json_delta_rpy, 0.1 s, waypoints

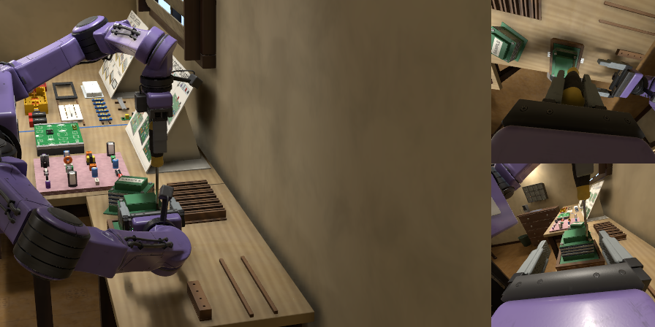R 379 -99 922, 2 100 0, 100 -2 0, 94. L 419 -16 1033, 0 0 -100, -1 -100 0, 33. Base. Camera 120 -1618 1591, 28 90 -35, 96 -29 2

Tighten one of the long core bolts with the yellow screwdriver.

{"right": {"position": {"x": 0.2, "y": -0.1, "z": -0.3}, "rotation": {"roll": -0.5, "pitch": 0.0, "yaw": 0.1}}, "left": {"position": {"x": 4.2, "y": -0.2, "z": -1.1}, "rotation": {"roll": -0.1, "pitch": -0.1, "yaw": -47.9}, "grip": 0.00}, "base": {"forward": 0.0, "left": -0.1, "turn_left": 0.0}}
